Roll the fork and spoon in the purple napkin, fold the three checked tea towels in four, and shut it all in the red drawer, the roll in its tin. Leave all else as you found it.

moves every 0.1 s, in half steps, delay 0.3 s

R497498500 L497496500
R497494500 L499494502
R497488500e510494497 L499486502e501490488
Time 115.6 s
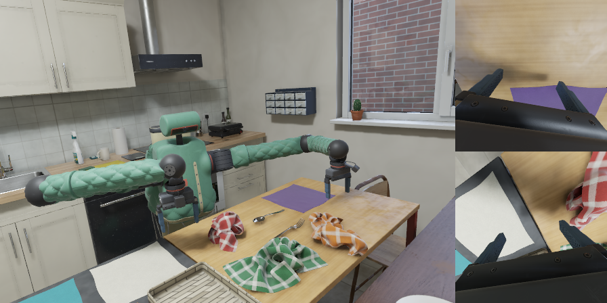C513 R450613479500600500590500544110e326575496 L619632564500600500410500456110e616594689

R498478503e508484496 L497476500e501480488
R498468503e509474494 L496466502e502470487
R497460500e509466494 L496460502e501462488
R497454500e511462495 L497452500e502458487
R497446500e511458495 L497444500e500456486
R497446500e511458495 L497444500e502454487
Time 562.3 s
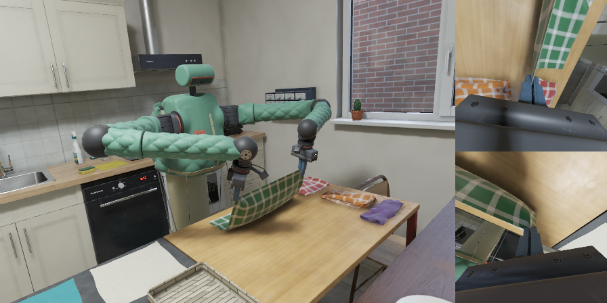C513 R500602503478594527481523404002e387533494 L577603566488598515438481576002e631540675

R532512464 L532510464
R529504464497498500500 L532502464500500500500
R529498464e552502499 L532496464e486500459
R531496465496500498500 L531496465
R531496465 L532496464
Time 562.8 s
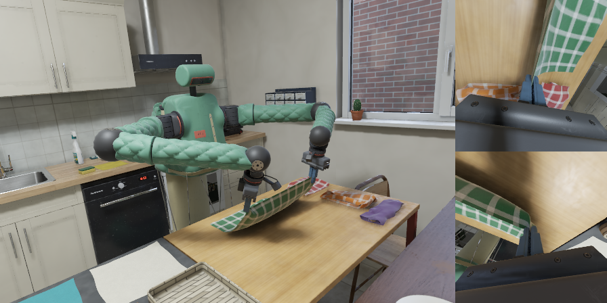C513 R510609491478594527481523404002e397536493 L587610554487598516438479576002e629544667

R529498464497500497500 L533498465
R528498468 L529498469
R522498473 L523496475
R515496481497500500500 L515496481
R511494488 L511494488
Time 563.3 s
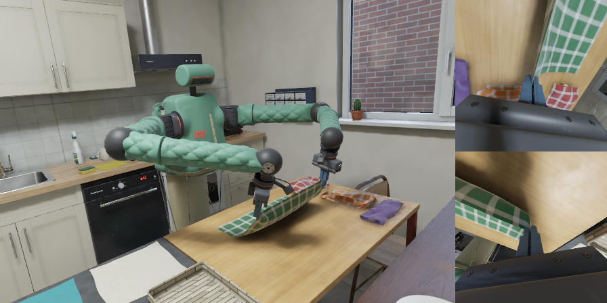C513 R518609481479595525482522404002e406536493 L595610544487598516438479576002e626544659

L507494496
R500494500 L503494500500500500500
hold
hold
hold
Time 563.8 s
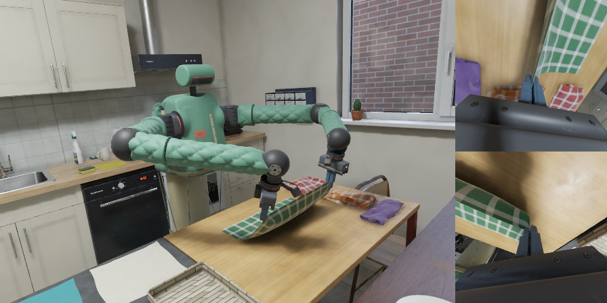C513 R523610475480595524482521404002e411537493 L600611538487598516438479576002e625544655

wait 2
R495496507499498498500 L497496508499500498500
R494496511497498497500 L493494514496500495500
R489496515495498497500 L489492518493500495500
R486496518495498497500 L486492520492500494500e504500510
R483496520495498494500 L481494524491500492500e505496514
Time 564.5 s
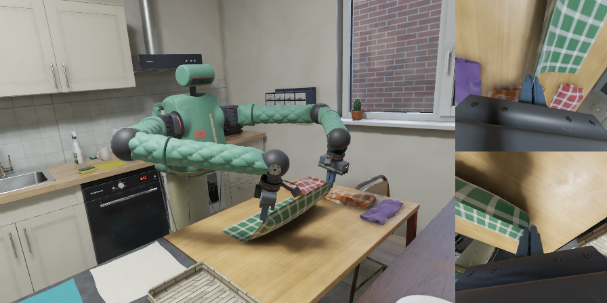C513 R522610475480595524482520404002e410537493 L600611538488598516438480576002e625544655

R480498523495498494500 L480494528489500491500
R479500524493496495500 L480494531488500492500
R480500526492496494500 L478492530488500492500
R481498527492498494500 L480492531489500491500
R478498527492498494500 L477492531488500489500
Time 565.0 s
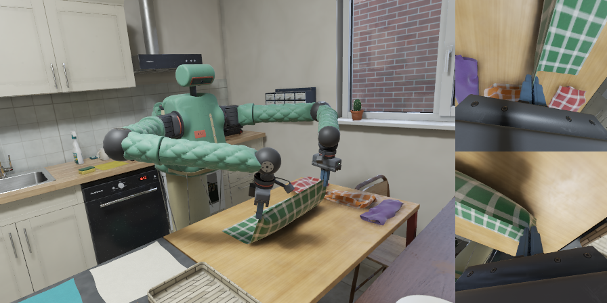C513 R519610480484597519484517403002e403536493 L596610543494599508437490577002e627542663

R478498527493496492500e484502500 L477492531488500489500
R477500525493496492500e480500502 L477492531486500491500
R480500526492496494500 L480492531486500491500e505498524
R480502526493498495500 L480494531488500489500
R482504521493498495500 L481502527489500491500
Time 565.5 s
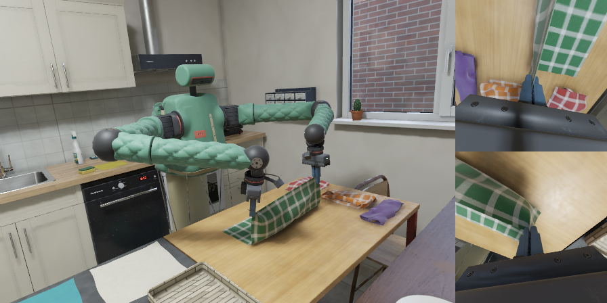C513 R514611486489599513488511401002e394536493 L591609550502600498437503577002e630541672

R482514519495500497500 L483516526491500492500
R483520517495500497500 L483522523489500491500
R485520519495500497500 L484522522489500491500
R482520519495500497500 L484522524489500491500
R483520520 L484522524488500492500
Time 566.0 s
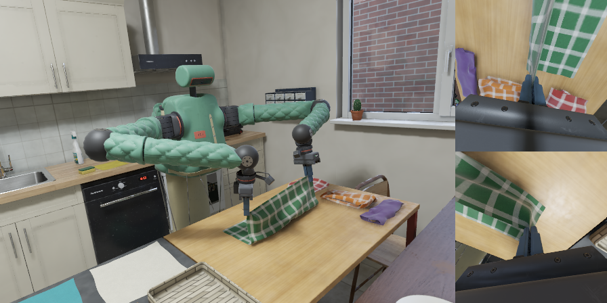C513 R509613492495600506490506401002e387536494 L585610558511598487438517576002e632541679

R482520519495500497500 L484522524488500492500
R483520520495498497500 L486522523491500492500
R483518517495498497500 L484522524491500492500
R483520517495500497500 L483522523489500491500
R482520519496500495500e493508501 L486520520488500489500
